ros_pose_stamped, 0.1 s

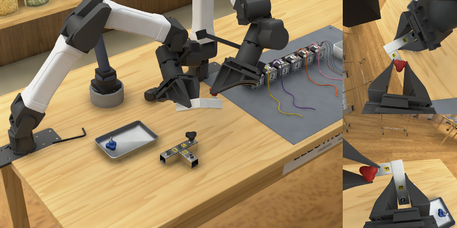R 324 61 145, 84 -31 -45, -14 -92 36, 25. L 333 119 169, 20 -66 -72, -56 53 -64, 28. Camera 1216 -700 986, -63 49 -60, 60 80 2
right_pose: {position: {x: 0.3242, y: 0.0612, z: 0.1450}, orientation: {x: 0.852, y: 0.027, z: 0.485, w: 0.196}}
right_gripper: {position: 0.0246}
left_pose: {position: {x: 0.3334, y: 0.1188, z: 0.1693}, orientation: {x: 0.312, y: -0.874, z: 0.373, w: 0.017}}
left_gripper: {position: 0.0285}

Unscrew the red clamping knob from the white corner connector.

right_pose: {position: {x: 0.3245, y: 0.0605, z: 0.1451}, orientation: {x: 0.852, y: 0.027, z: 0.484, w: 0.197}}
right_gripper: {position: 0.0146}
left_pose: {position: {x: 0.3340, y: 0.1180, z: 0.1695}, orientation: {x: 0.460, y: -0.766, z: 0.447, w: 0.051}}
left_gripper: {position: 0.0257}
